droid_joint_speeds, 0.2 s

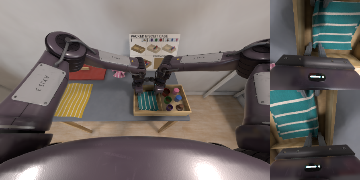R joints 100 31 -126 93 -55 9 61, 500 -154 31, 0 7 -100, 100 1 0, 20. L joints 98 0 -126 77 -53 16 81, 499 -34 31, 0 -7 -100, -100 -1 0, 20. Torso joints 726. Base. Head 0 56. Camera 128 -1 625, 55 0 -83, 0 -100 0

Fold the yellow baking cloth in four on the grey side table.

[0.08, 0.04, 0.04, 0.09, -0.07, 0.02, 0.03, 0.82, 0.08, 0.04, 0.06, 0.08, -0.06, 0.02, 0.02, 0.82, 0.000, 0.000, 0.000, 0.00, 0.00, 0.00]
